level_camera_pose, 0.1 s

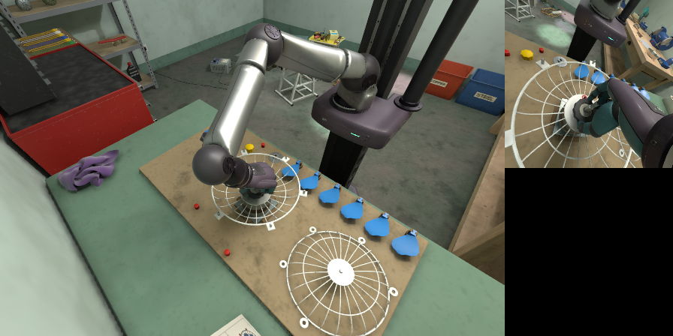R -6 519 374, -6 99 10, 86 0 50, 31, tips 15 14 124, 15 76 125, 6 44 72, -10 40 64, -21 40 57. Base. Camera 626, -2 76 65, 100 3 0
R499630344494599510586500550031t500500500i500500500m500500500r500500500l500500500 B500500500

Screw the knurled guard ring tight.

R498630344494599510586500550016t501511499i502486497m500500497r500500496l501501498
